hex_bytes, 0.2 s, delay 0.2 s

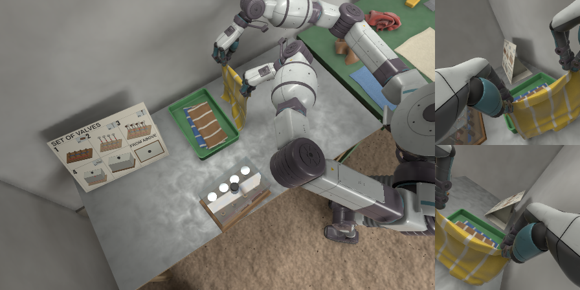R -36 994 864, -18 97 -13, -81 -22 -54, 0, tips 20 47 154, 30 59 154, 6 61 154. L 61 993 708, -30 95 6, 89 26 37, 0, tips 20 -47 154, 28 -65 156, 5 -61 154. Base. Camera 1268, -6 91 42, 100 6 0

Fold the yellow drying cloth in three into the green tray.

80287278F7D58137FDFFA80080080080080080080080080080678E78F82181F7F8FF4800800800800800800800800800800800800
